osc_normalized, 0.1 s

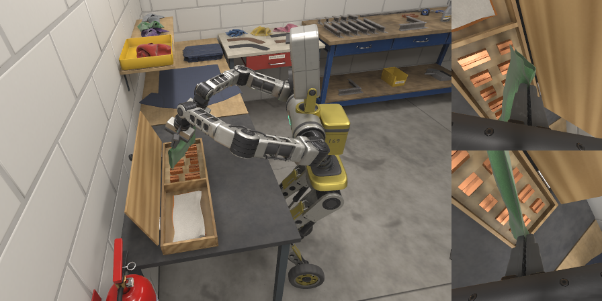R 561 -62 1039, 41 -14 -90, 86 -27 43, 2. L 615 100 1042, 42 -14 -90, 85 -28 44, 2. Base. Camera 304 1090 1793, 7 -78 -62, -100 -5 -5

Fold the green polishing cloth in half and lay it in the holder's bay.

[0.000, 0.000, 0.000, 0.000, 0.000, 0.000, 0.99, 0.000, 0.000, 0.000, 0.000, 0.000, 0.000, 0.94, 0.000, 0.000, 0.093]
